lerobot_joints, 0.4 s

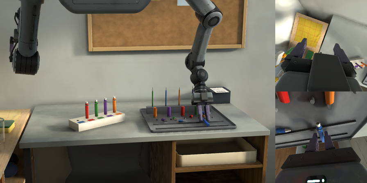R joints 50 45 -110 55 -64 9 -77, 256 -468 31, -50 0 -86, 0 -100 0, 24. L joints -2 8 9 122 4 -96 -2, 466 368 326, 40 19 -90, 17 -98 -13, 94. Torso joints 696. Base. Camera -1459 81 579, 96 -13 -23, -14 -99 0
{"right_j1.pos": 50.0, "right_j2.pos": 45.0, "right_j3.pos": -110.1, "right_j4.pos": 54.8, "right_j5.pos": -63.6, "right_j6.pos": 9.4, "right_j7.pos": -76.8, "right_grip.pos": 26, "left_j1.pos": -2.0, "left_j2.pos": 8.1, "left_j3.pos": 8.8, "left_j4.pos": 122.2, "left_j5.pos": 3.9, "left_j6.pos": -96.4, "left_j7.pos": -2.2, "left_grip.pos": 100, "t1.pos": 695.5, "forward.pos": 0.0, "left.pos": 0.0, "turn_left.pos": 0.0}

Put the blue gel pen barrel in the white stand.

{"right_j1.pos": 49.5, "right_j2.pos": 44.0, "right_j3.pos": -110.3, "right_j4.pos": 53.1, "right_j5.pos": -63.1, "right_j6.pos": 9.9, "right_j7.pos": -77.2, "right_grip.pos": 26, "left_j1.pos": -1.9, "left_j2.pos": 8.1, "left_j3.pos": 8.9, "left_j4.pos": 122.2, "left_j5.pos": 3.9, "left_j6.pos": -96.4, "left_j7.pos": -2.2, "left_grip.pos": 100, "t1.pos": 695.5, "forward.pos": 0.0, "left.pos": 0.1, "turn_left.pos": 0.0}
